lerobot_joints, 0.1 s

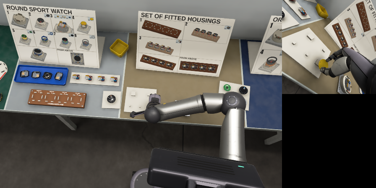R joints 95 16 70 112 -128 -84 114, 447 58 41, 0 0 -100, 98 -19 0, 13, tips 13 21 104, 13 55 105, 5 37 53, -8 35 48. Torso joints 747. Base. Camera 65 110 1165, 36 0 -93, -3 -100 -1
{"j1.pos": 94.9, "j2.pos": 16.5, "j3.pos": 70.0, "j4.pos": 112.2, "j5.pos": -128.3, "j6.pos": -84.4, "j7.pos": 114.3, "grip.pos": 16, "thumb_x.pos": 12.8, "thumb_y.pos": 21.1, "thumb_z.pos": 104.5, "index_x.pos": 13.2, "index_y.pos": 55.0, "index_z.pos": 105.0, "middle_x.pos": 5.3, "middle_y.pos": 37.4, "middle_z.pos": 53.3, "ring_x.pos": -8.2, "ring_y.pos": 34.5, "ring_z.pos": 48.1, "t1.pos": 747.0, "forward.pos": 0.0, "left.pos": 0.0, "turn_left.pos": 0.0}

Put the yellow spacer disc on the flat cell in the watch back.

{"j1.pos": 97.8, "j2.pos": 29.0, "j3.pos": 68.9, "j4.pos": 121.5, "j5.pos": -130.1, "j6.pos": -81.5, "j7.pos": 109.1, "grip.pos": 0, "thumb_x.pos": 13.7, "thumb_y.pos": 27.9, "thumb_z.pos": 103.1, "index_x.pos": 13.9, "index_y.pos": 48.9, "index_z.pos": 103.5, "middle_x.pos": 5.3, "middle_y.pos": 37.7, "middle_z.pos": 53.2, "ring_x.pos": -8.2, "ring_y.pos": 34.8, "ring_z.pos": 47.9, "t1.pos": 749.3, "forward.pos": -0.2, "left.pos": 0.2, "turn_left.pos": 0.0}
